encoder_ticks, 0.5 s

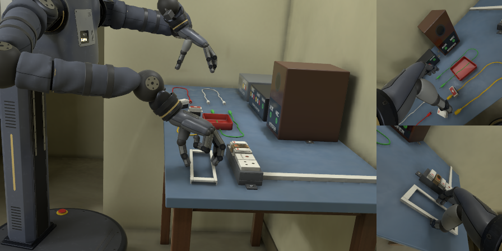R joints 44 68 -56 102 50 -42 27, 579 -352 20, 17 -2 -99, 96 23 16, 49, tips 16 15 124, 24 79 125, 6 80 126, -10 43 56, -22 42 51. L joints 79 35 -71 127 52 -106 85, 470 97 172, 0 0 -100, -100 -9 0, 96, tips 15 12 123, 21 -106 124, 4 -106 125, -13 -107 122, -28 -104 102. Torso joints 609. Base. Camera 714 -1295 391, -17 94 -29, 98 20 6
2547,2823,1409,3210,2622,1575,2356,49,16,15,124,24,79,125,6,80,126,-10,43,56,-22,42,51,2951,2452,1243,3493,2644,845,3015,96,15,12,123,21,-106,124,4,-106,125,-13,-107,122,-28,-104,102,609,0,0,2048

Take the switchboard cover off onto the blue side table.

2547,2822,1409,3210,2622,1575,2355,77,15,-1,124,24,91,126,6,93,126,-10,42,60,-22,41,54,2951,2452,1243,3493,2644,845,3015,96,15,12,123,21,-106,124,4,-106,125,-13,-107,122,-28,-104,102,609,0,0,2048
